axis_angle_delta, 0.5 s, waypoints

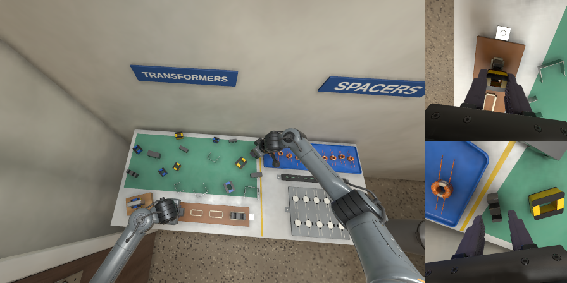R 503 -223 851, 14 11 -98, -62 79 0, 40. L 216 160 859, 0 0 -100, 100 -7 0, 31. Base. Head 0 69. Camera 216 0 1733, 36 0 -93, 0 -100 0

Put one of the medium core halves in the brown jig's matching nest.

right position: 0.0 0.0 -2.2; rotation: -0.52 0.13 0.84 0.5
left position: 0.0 0.0 -2.0; rotation: 0.31 0.00 0.95 0.1; gripper: 2.6
base: 0.0 0.0 0.0
